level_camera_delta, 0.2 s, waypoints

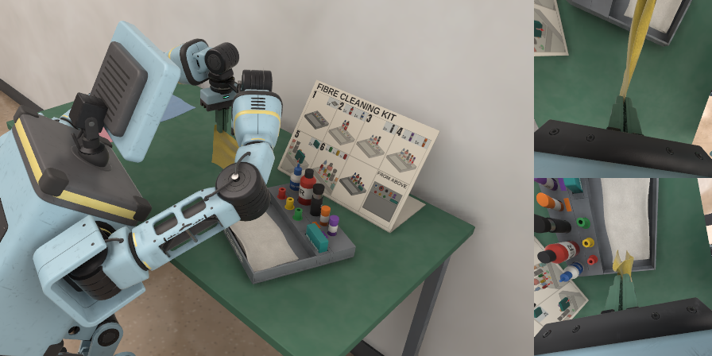R 5 739 1187, 0 100 0, -86 0 -51, 2. L -88 740 1345, 0 100 0, -85 1 -52, 2. Base. Camera 920, 3 56 83, 100 -6 0

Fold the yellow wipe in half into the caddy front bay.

R500500500500500500498 L500500500500500500502 B496468485
